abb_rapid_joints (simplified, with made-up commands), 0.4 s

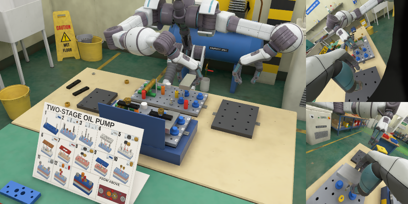R joints 123 10 -74 75 109 -76 -29, 728 220 146, -15 -2 -99, -10 99 0, 51, tips 22 22 153, 33 95 154, 9 91 154. L joints 124 69 -70 79 120 -95 -64, 717 501 197, -1 1 -100, -17 99 1, 40, tips 21 -28 153, 33 -88 155, 9 -88 155. Torso joints 287. Base. Camera 2013 506 877, -78 -29 -55, -35 94 -1
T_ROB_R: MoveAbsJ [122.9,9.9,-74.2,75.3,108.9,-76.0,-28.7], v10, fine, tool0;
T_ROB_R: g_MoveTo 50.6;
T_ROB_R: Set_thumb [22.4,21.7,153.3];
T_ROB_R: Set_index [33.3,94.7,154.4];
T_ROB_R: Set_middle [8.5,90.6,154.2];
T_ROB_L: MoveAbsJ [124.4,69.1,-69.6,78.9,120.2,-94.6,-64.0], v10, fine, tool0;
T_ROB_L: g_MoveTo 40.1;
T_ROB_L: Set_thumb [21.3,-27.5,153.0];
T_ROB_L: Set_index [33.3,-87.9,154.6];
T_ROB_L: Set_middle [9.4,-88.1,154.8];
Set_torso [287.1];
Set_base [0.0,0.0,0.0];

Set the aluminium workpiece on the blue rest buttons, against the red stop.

T_ROB_R: MoveAbsJ [120.3,7.4,-75.6,73.4,106.4,-73.1,-29.7], v150, fine, tool0;
T_ROB_R: g_MoveTo 35.9;
T_ROB_R: Set_thumb [26.0,54.9,145.2];
T_ROB_R: Set_index [32.6,78.3,151.4];
T_ROB_R: Set_middle [8.0,74.4,149.2];
T_ROB_L: MoveAbsJ [124.3,69.2,-69.6,78.9,120.3,-94.5,-63.9], v10, fine, tool0;
T_ROB_L: g_MoveTo 40.2;
T_ROB_L: Set_thumb [21.5,-27.2,153.1];
T_ROB_L: Set_index [33.3,-87.8,154.6];
T_ROB_L: Set_middle [9.4,-88.1,154.9];
Set_base [0.0,0.2,0.0];
